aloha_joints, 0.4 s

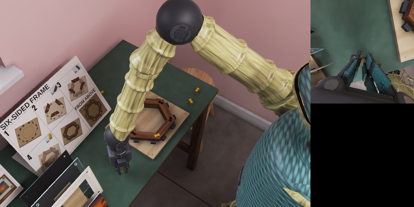R joints 133 -9 20 114 -25 -20 97, 623 0 57, 1 0 -100, -80 -60 -1, 12. Torso joints 655. Base. Camera 291 537 1314, 20 -56 -81, -94 -34 0
[2.323, -0.161, 0.346, 1.994, -0.435, -0.350, 1.687, 0.11, 0.655, 0.000, 0.000, 0.000]

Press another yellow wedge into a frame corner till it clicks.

[2.411, -0.072, 0.277, 2.120, -0.428, -0.322, 1.692, 0.00, 0.655, 0.000, 0.000, 0.000]
